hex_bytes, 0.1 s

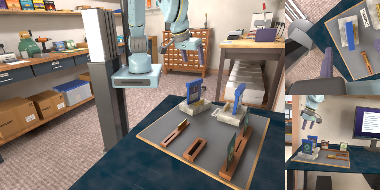R 174 141 676, 28 94 18, 55 0 -84, 72. Base. Camera 359, -3 40 92, 100 7 0

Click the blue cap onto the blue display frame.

done
